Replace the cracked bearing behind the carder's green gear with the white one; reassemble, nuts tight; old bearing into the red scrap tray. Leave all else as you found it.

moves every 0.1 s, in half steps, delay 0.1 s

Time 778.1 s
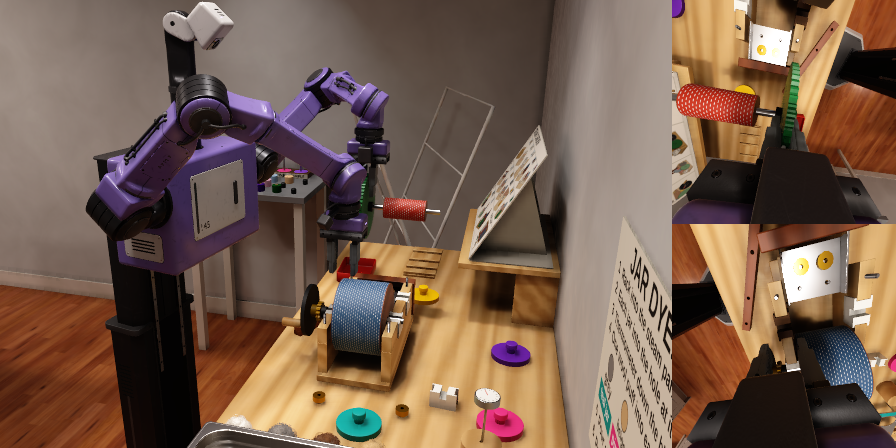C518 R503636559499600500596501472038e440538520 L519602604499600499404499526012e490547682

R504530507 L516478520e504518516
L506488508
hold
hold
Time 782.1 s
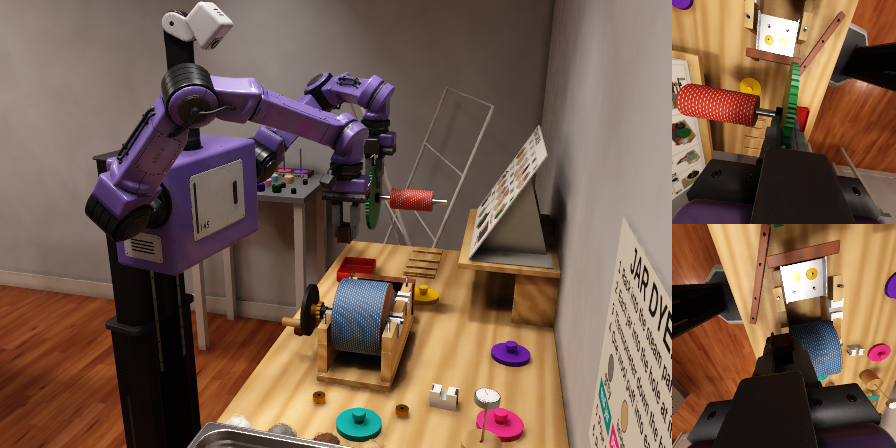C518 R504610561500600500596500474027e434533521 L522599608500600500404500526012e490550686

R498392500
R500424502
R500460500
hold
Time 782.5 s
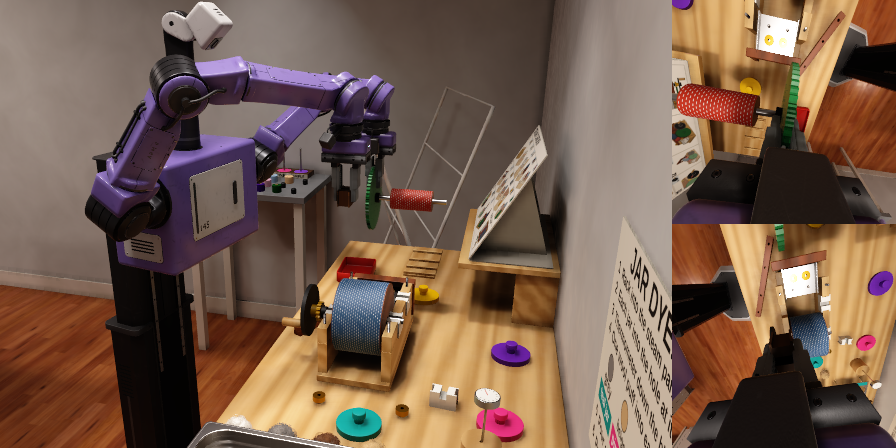C518 R504592561500600500597500474027e429530523 L522599608500600500404500526012e490550686

hold
hold
hold
B499500503
B498500510
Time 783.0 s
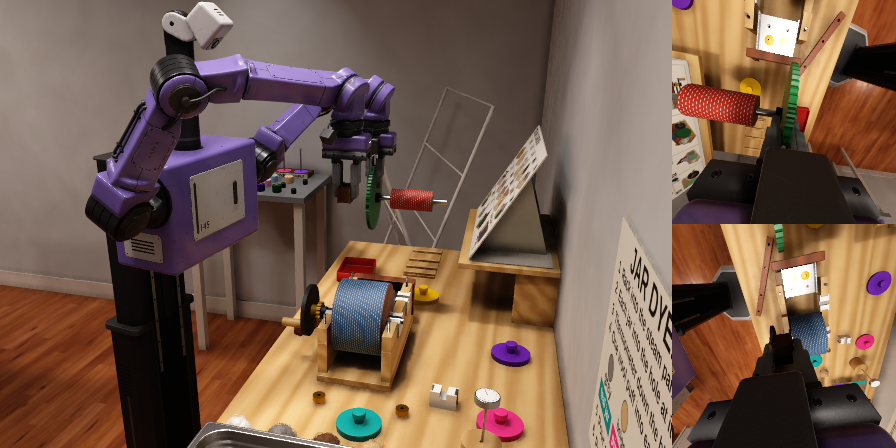C518 R504591561500600500596500474027e429530523 L522599608500600500404500526012e490550686

B496500522
R497498503 B493500534
B491500545
L497496505 B489499553
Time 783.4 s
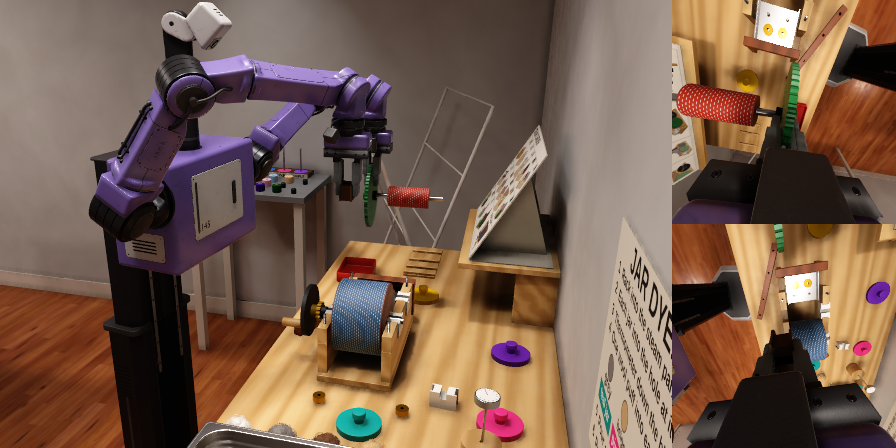C518 R505591567500600500598500480027e432530526 L520599615500600500402500521012e483550691

R497498503 B487499561
L498496501 B486499567
R498498501 L496494501 B485499572
B485499576
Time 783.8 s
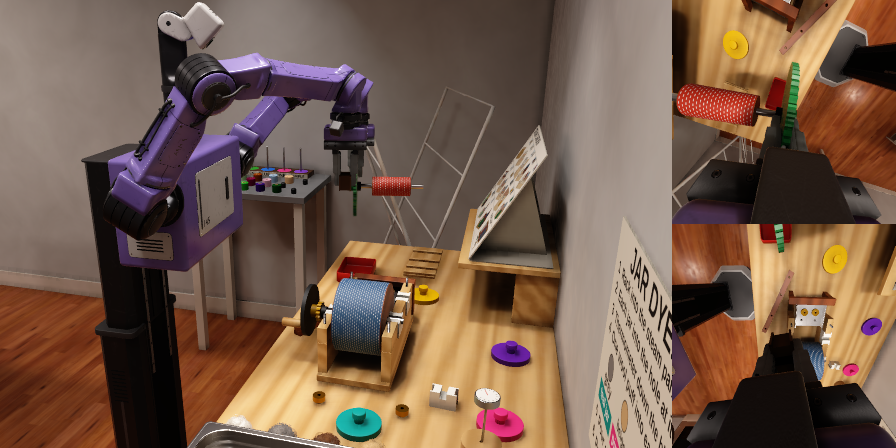C518 R504591589500600500600500498027e440530534 L510599639500600500400500503012e460550707

B484499578
B484499578
B484499576
L499496498 B486499572
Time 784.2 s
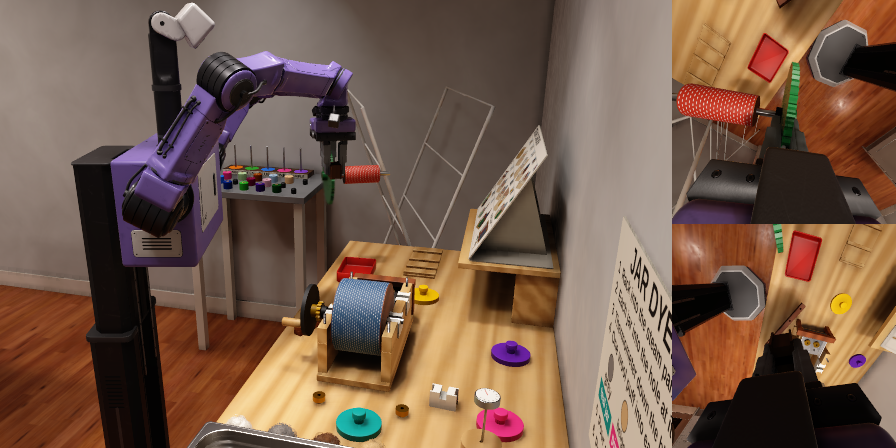C518 R497591615500600500598500521027e447530547 L491599665500600500402500479012e426550719

B487499567
B488499560
R501500496 B489499551
L501496496 B491499541
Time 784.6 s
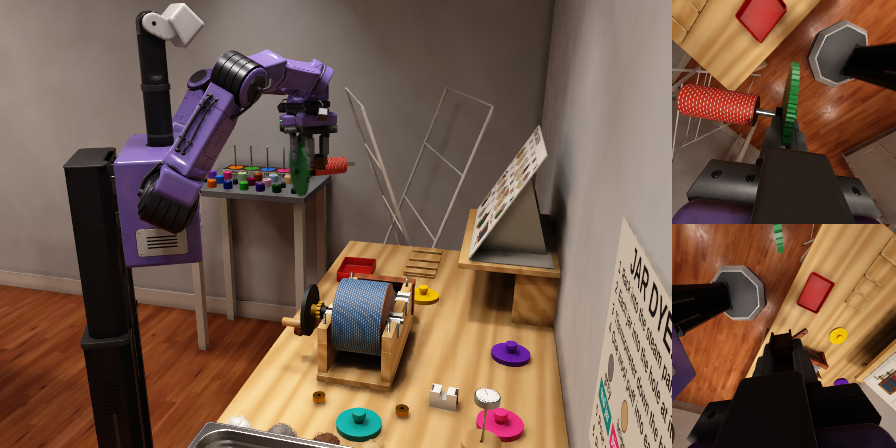C518 R484591638500600500591500542027e451530562 L467599686500600500409500458012e390550724

B494499531
B496500520
L505498497 B498500509
R503500495 L505498497
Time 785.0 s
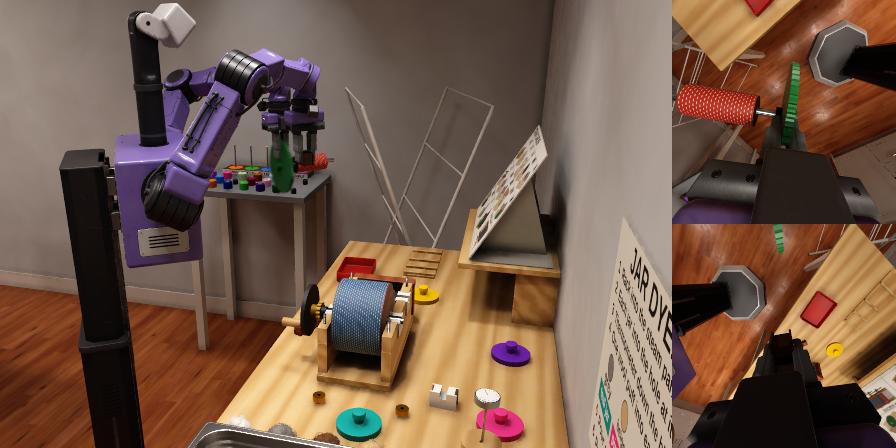C518 R478591645500600500587500549027e451530566 L457598691501600500413500451012e380550724

hold
hold
R498500500
hold
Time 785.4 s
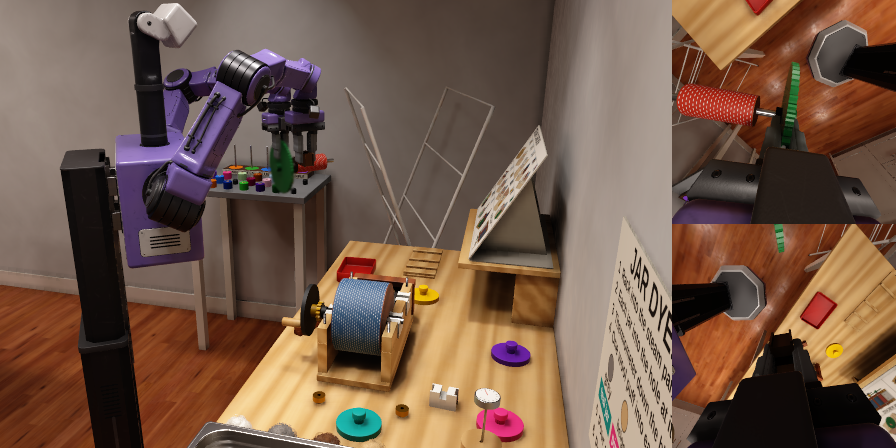C518 R478591645500600500587500549027e451530565 L458599691500600500413500451012e380550724

L500496500
hold
hold
hold
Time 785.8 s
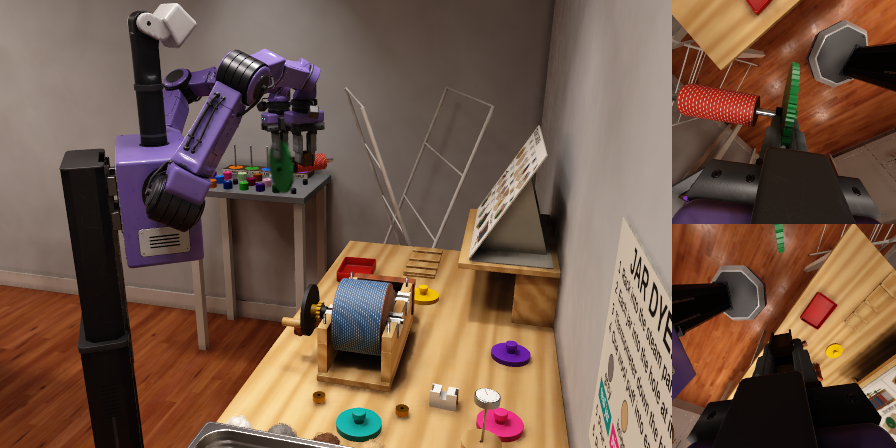C518 R478591645500600500587500549027e452530565 L458599691500600500413500451012e380550723

hold
R510522500500502500500
R523550499500504500500
R541586500500512500500
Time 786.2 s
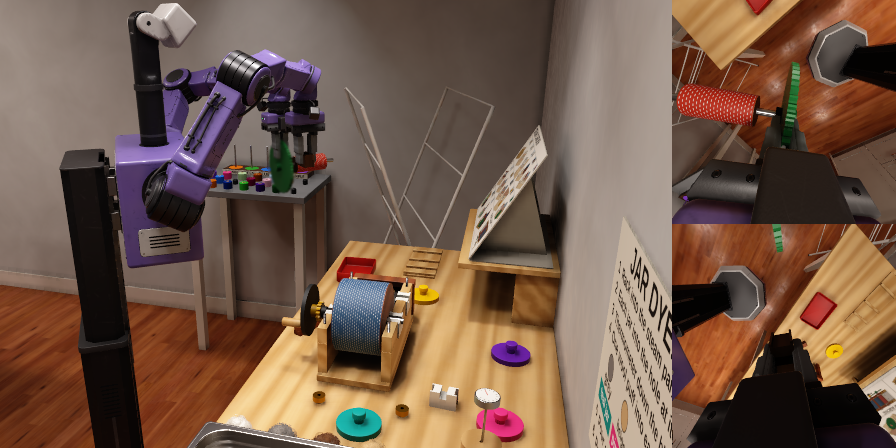C518 R479593645500600500587500549027e452530566 L457599691500600500413500451012e380550723

R553608501500520500500
R560618500500532500500
R558620500500542498500
R556614499500552498500
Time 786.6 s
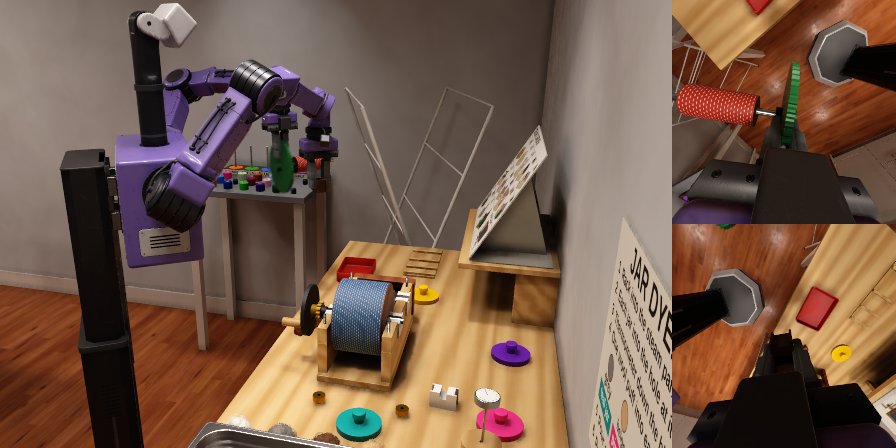C518 R488612645499600499593501536027e457535569 L458599691500600500413500451012e380550723

R553610501500558498500
R553608501502560499500
R553610501502560499500
R556616499500554498500
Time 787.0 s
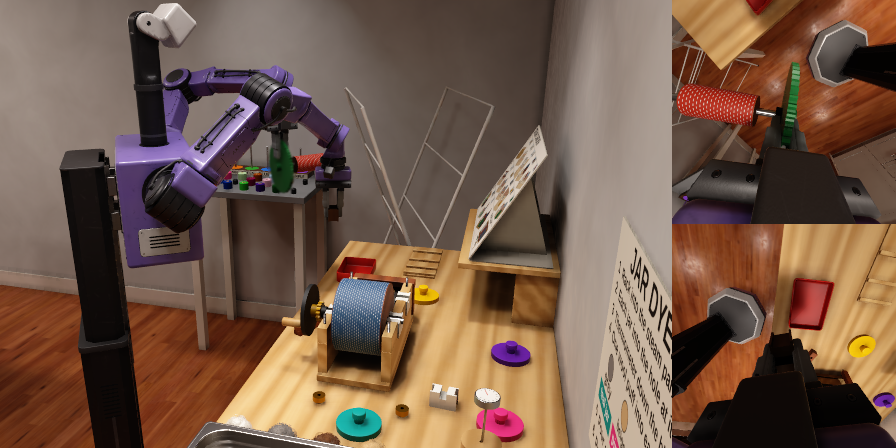C518 R499634645499600500600501498027e463544579 L458599691500600500413500451012e380550723

R558618500500548498500
R555616501500534498500
R551606500502524499500
R541584500500514498500
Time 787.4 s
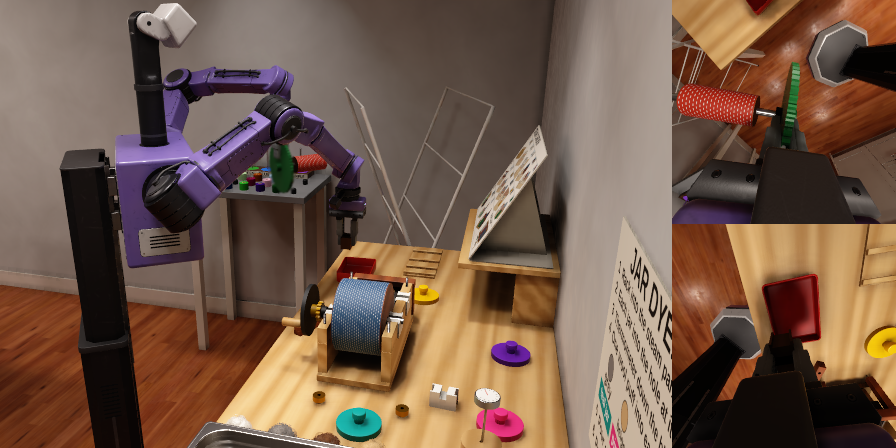C518 R508653646499600499597501476027e467554584 L458599691500600500413500451012e380550723

R529560501
R515532499
hold
hold
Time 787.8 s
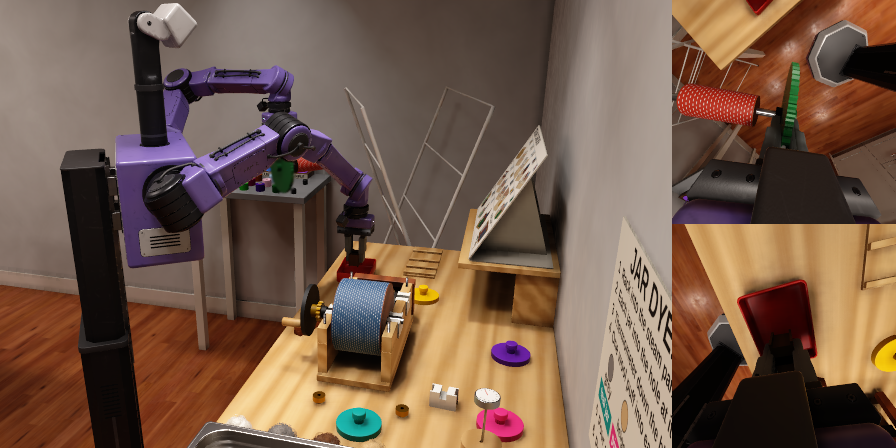C518 R512663646500600499596500472027e471564588 L458599691500600500413500451012e380550723

hold
R500498500
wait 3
R498522500502502500500
R498542500
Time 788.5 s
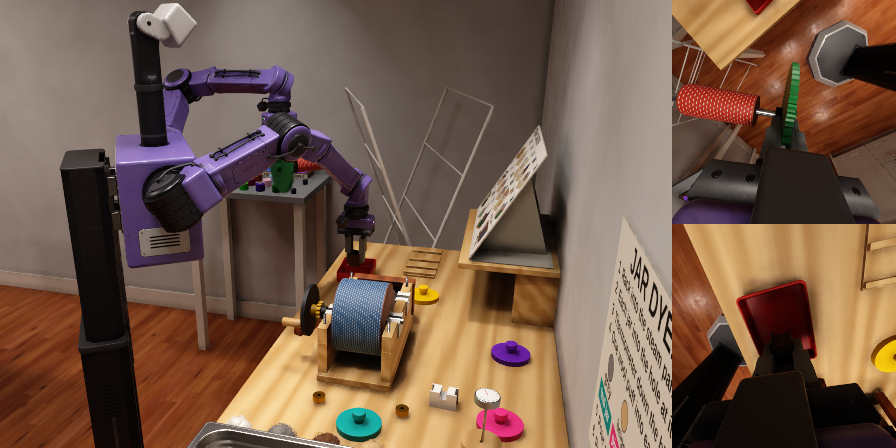C518 R513663646500600500596500472027e471564588 L458599691500600500413500451012e380550723

R500554500e513538505
R502546500
R500530500
hold
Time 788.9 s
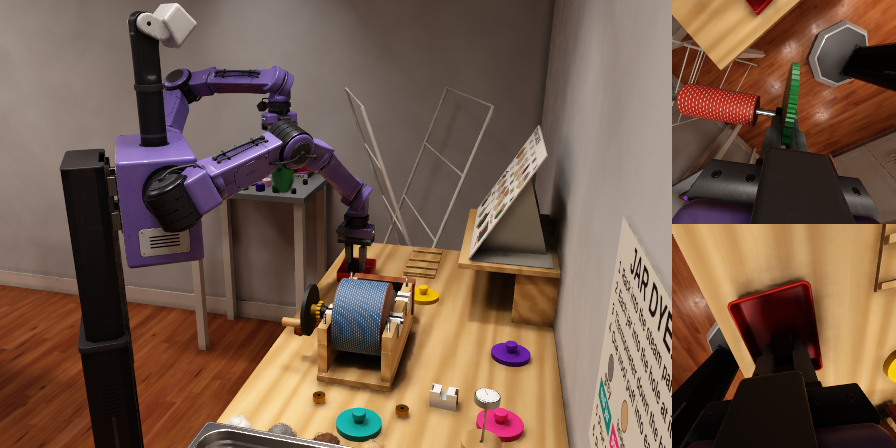C518 R513671646500600500596501471027e472569588 L458599691500600500413500451012e380550723

hold
R499500498
hold
R500500498500500500514
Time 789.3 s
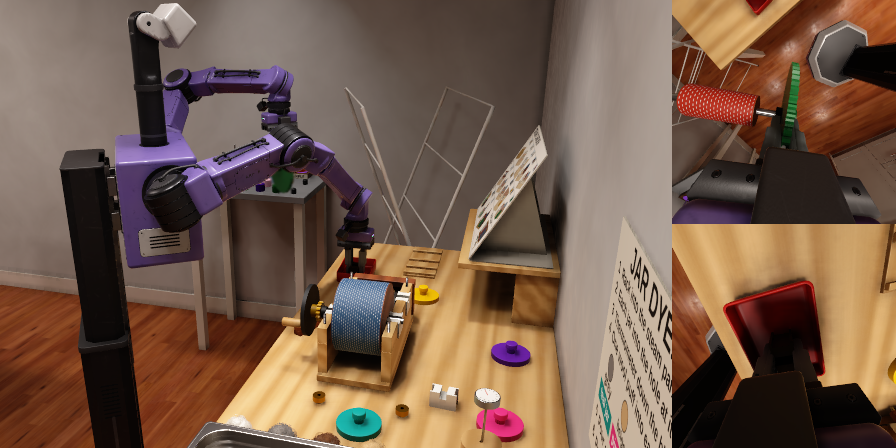C518 R513672646500600500596500471027e473570589 L458599691500600500413500451012e380550723

hold
hold
hold
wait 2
R498472500
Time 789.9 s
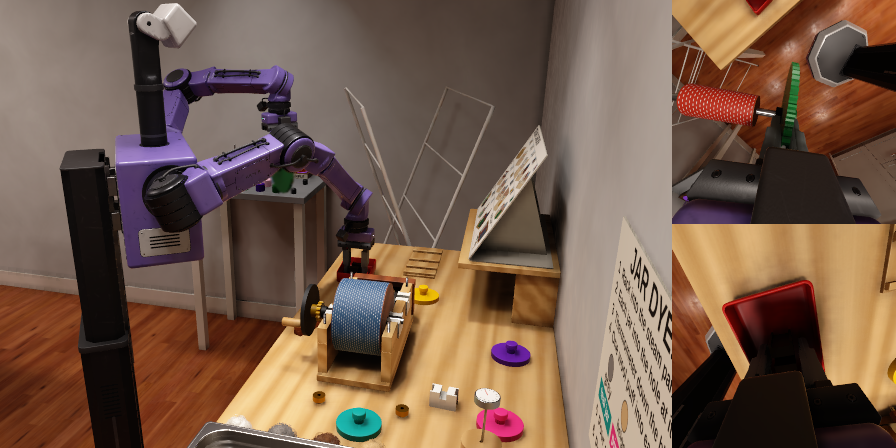C518 R513672646500600500596500471041e473570589 L458599691500600500413500451012e380550723

R499442498
R502402490500502500500
R504382476500504500500
R513378446500508500500
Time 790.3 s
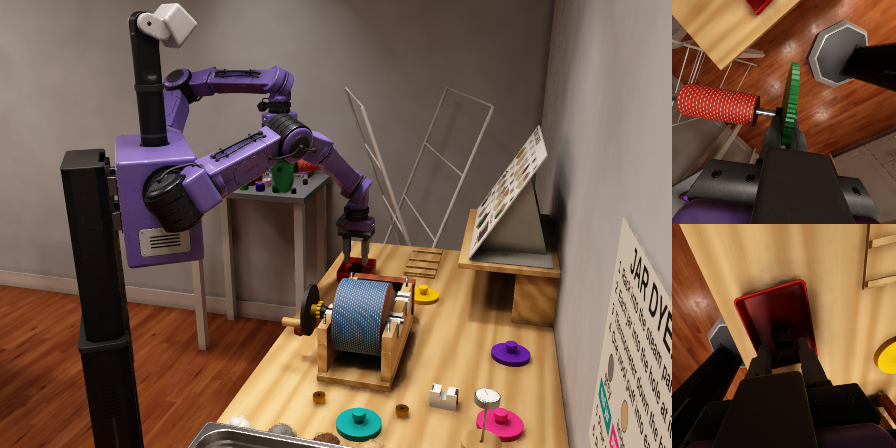C518 R513661645500600500596500471041e471565587 L458599691500600500413500451012e380550723

R520392410500510500500
R528416379500516502500
R532438364500522502500
R533458356500528502500
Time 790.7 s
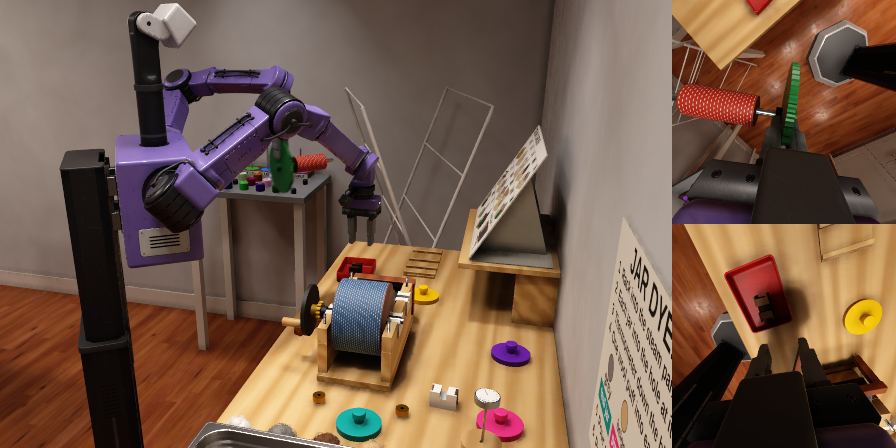C518 R517642626500600501592500462041e469546571 L458599691500600500413500451012e380550723

R533470356500534502500
R533480358500540502500e494468416
R534486360498546501500e494476424
R534490362498552501500
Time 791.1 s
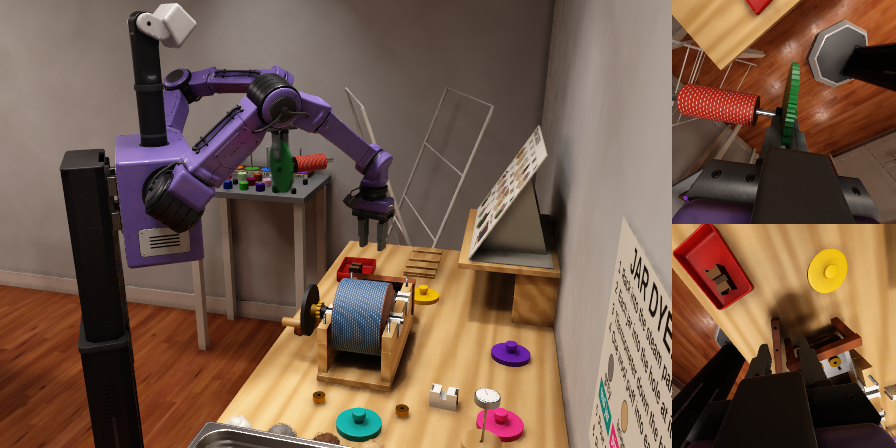C518 R523638605500600501583501445041e468540559 L458599691500600500413500451012e380550723

R533494364498556501500
R531498367500558500500
R530500371500560500500
R529502373498562500500
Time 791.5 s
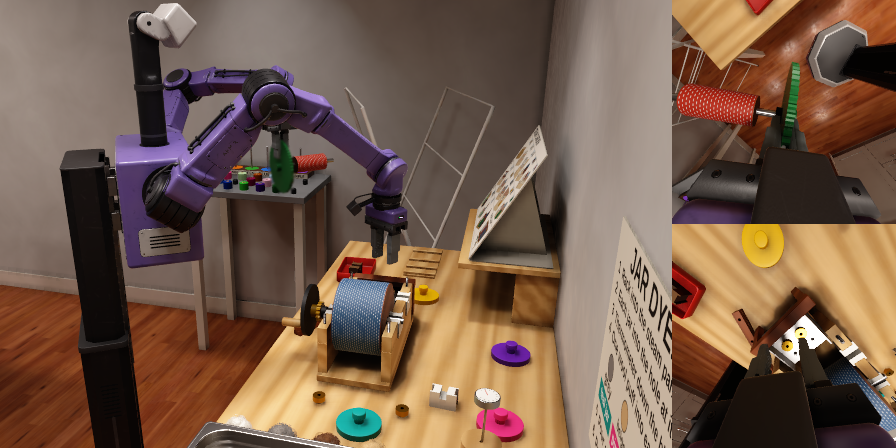C518 R528637581500600501560501420041e466537548 L458599691500600500413500451012e380550723

R531504374498562500500
R531506374498562500500
R532510372500560500500
R530512369500558502500
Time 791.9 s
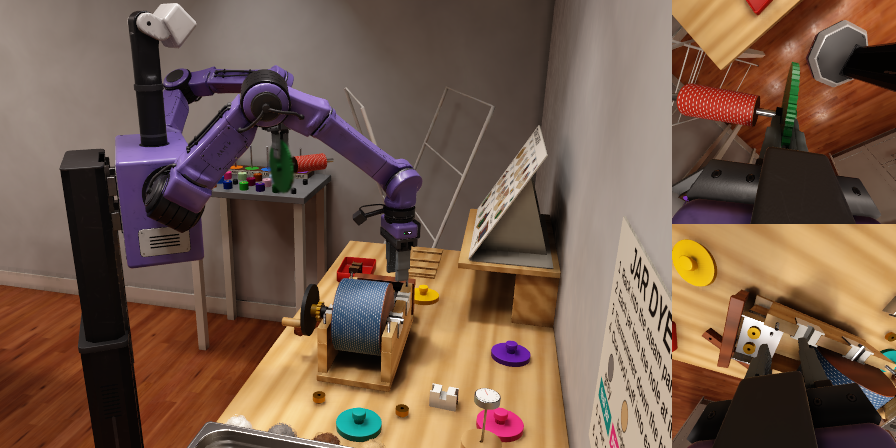C518 R534638556500600501522501402041e466537540 L458599691500600500413500451012e380550723

R531516367500554502500
R531520366498550500500
R533524364498548500500
R534530362498542500500
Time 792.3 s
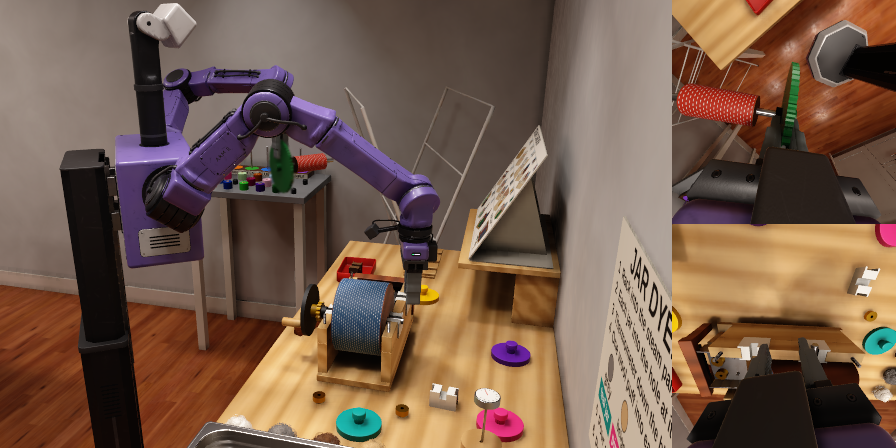C518 R539641536500600501493501400041e468541534 L458599691500600500413500451012e380550723

R534536362500536500500
R534548362500528500500
R532560364498522500500
R527574381499516498500
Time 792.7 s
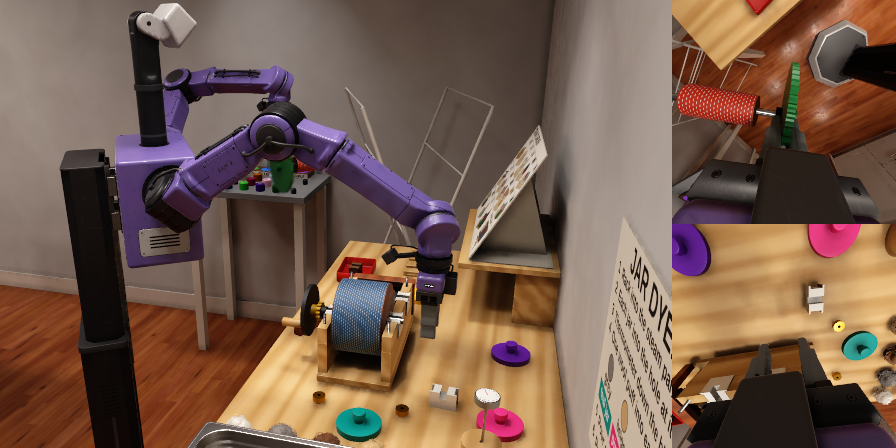C518 R545648511499600501472501404041e473550526 L458599691501600500413500451012e380550723

R521582404499512498500
R515576440
R510560469499504498500
R504536491
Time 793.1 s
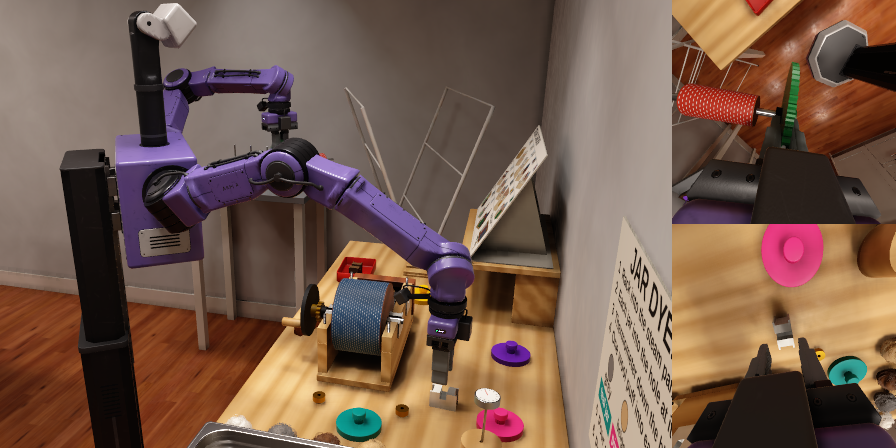C518 R549661495499600501465500406041e478565518 L458599691500600500413500451012e380550723

hold
R500504500500500500500
hold
hold
